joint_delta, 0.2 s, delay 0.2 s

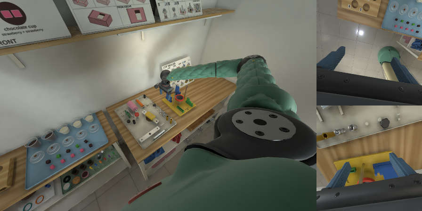R joints 68 73 -91 101 -101 70 119, 673 -548 155, -1 0 -100, 100 2 -1, 92. L joints -7 109 13 104 109 -90 18, 625 634 594, 0 0 -100, 0 -100 0, 110. Torso joints 850. Base. Head -38 47. Camera 123 -48 829, 54 -42 -73, -61 -79 0

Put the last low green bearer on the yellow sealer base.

R507412500491479523576500 L502498498502498500501500 T502 E501500
